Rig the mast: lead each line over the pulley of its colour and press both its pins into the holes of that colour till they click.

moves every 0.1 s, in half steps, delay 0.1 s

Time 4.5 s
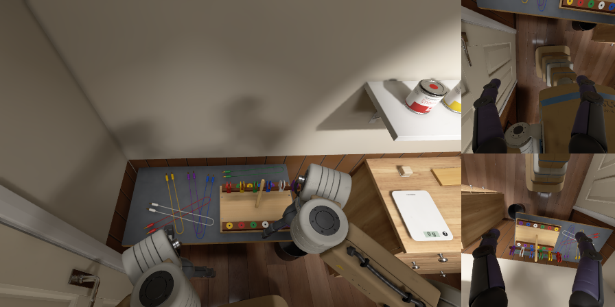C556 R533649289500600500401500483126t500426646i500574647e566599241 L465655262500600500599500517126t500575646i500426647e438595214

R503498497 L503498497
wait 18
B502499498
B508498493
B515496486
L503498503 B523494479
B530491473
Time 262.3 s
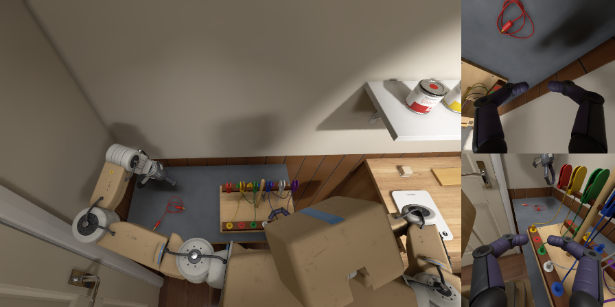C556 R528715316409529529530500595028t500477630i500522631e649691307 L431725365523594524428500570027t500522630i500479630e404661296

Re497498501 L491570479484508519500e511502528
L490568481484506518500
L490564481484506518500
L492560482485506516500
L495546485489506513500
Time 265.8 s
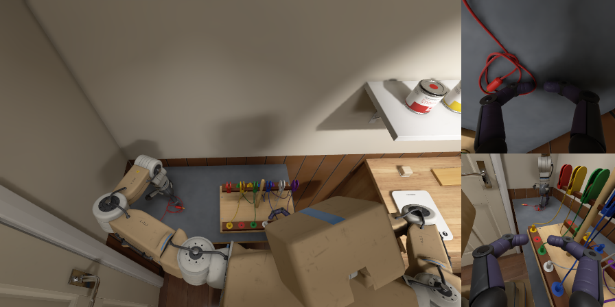C556 R528715316409529529530500595028t500477630i500522631e649691307 L427755359507600506434500575012t500515630i500487630e409667307

Lt500497501i500504501
Lt500497501i500504501
Lt500497500i500505500
Lt500497500
Lt500497501i500504501
Lt500497501i500504501
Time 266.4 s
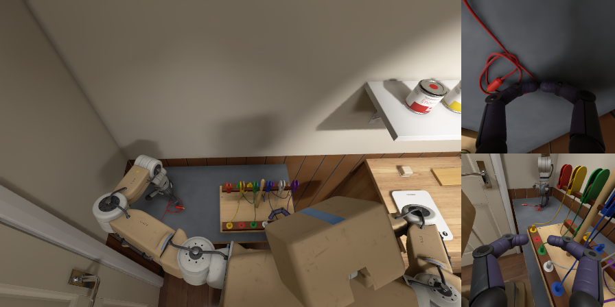C556 R528715316409529529530500595028t500477630i500522631e649691307 L427755359507600506434500575001t500510629i500493630e409667307

Lt500497501i500504501
L501502496t500497501i500504501
Lt500496501i500505501
Li500505500
Lt500500499i500501500
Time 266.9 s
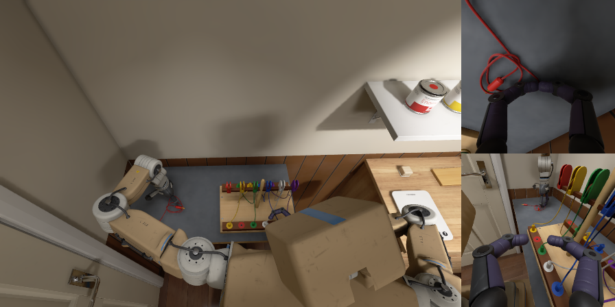C556 R528715316409529529530500595028t500477630i500522631e649691307 L427755359507600506434500575000t500508631i500495631e409667307

Lt500498498i500505497
Lt500496497i500508495
hold
Li500507497
hold
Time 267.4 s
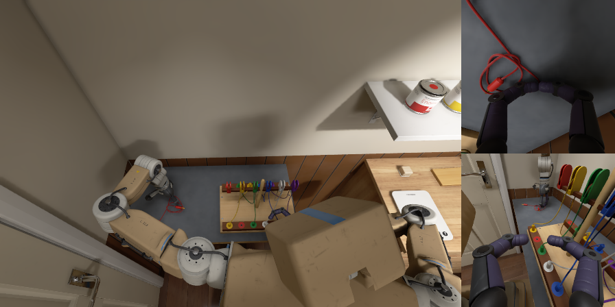C556 R528715316409529529530500595028t500477630i500522631e649691307 L427755359507600506434500575000t500508629i500495630e409667307

hold
hold
hold
hold
hold
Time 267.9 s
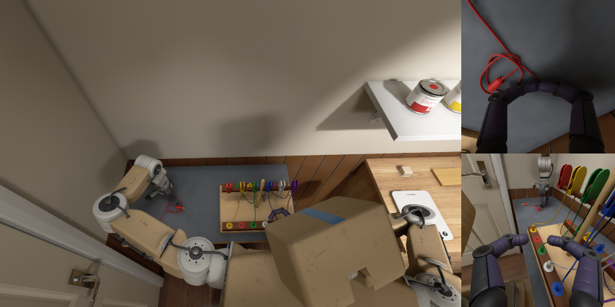C556 R528715316409529529530500595028t500477630i500522631e649691307 L427755359507600506434500575000t500508629i500495630e409667307

hold
hold
hold
hold
hold
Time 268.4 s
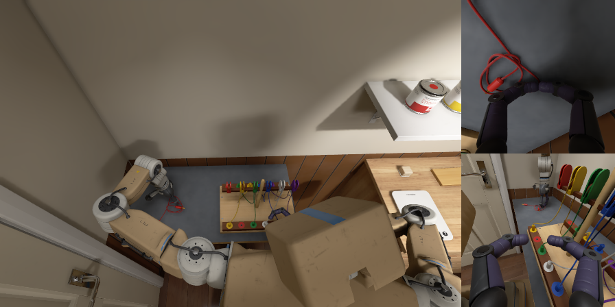C556 R528715316409529529530500595028t500477630i500522631e649691307 L427755359507600506434500575000t500508629i500495630e409667307

hold
hold
hold
hold
L501498496
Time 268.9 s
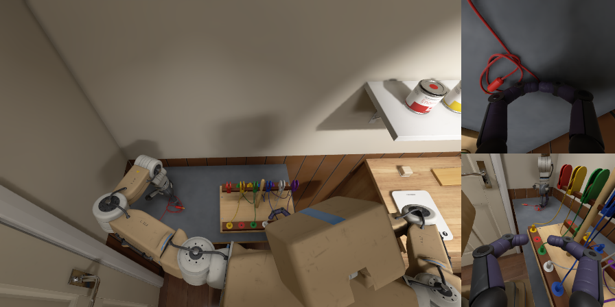C556 R528715316409529529530500595028t500477630i500522631e649691307 L427755359507600506434500575000t500508629i500495630e409667307

L501494496
L501488498
L501484498
L503480497
L503478497499500502500
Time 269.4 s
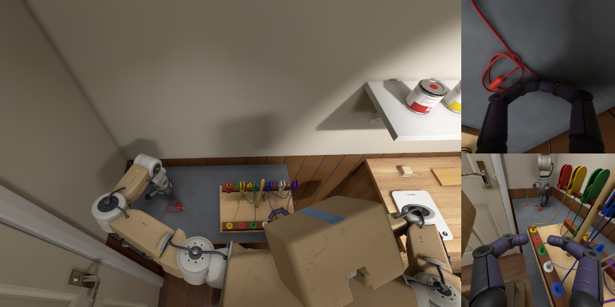C556 R528715316409529529530500595028t500477630i500522631e649691307 L427753359507600506434500575000t500508630i500495631e408666306

L503476499
L501476498
L501484496
hold
hold
